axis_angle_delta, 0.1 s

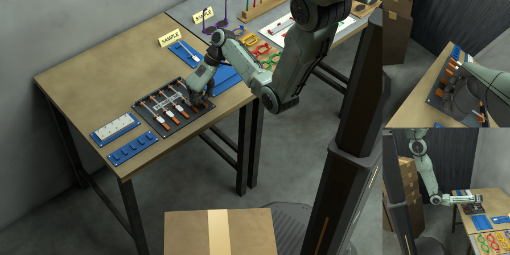R 499 -61 14, 0 -2 -100, 29 96 -2, 0, tips 22 47 128, 25 63 131, 9 53 78, -13 51 70. Base. Camera -288 944 1324, 43 -50 -75, -80 -60 -5

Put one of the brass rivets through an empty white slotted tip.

position: 0.0 0.1 0.9; thumb: 0.0 0.1 -0.1; index: 0.0 -0.1 0.0; middle: 0.0 0.0 0.2; ring: 0.0 -0.1 0.2
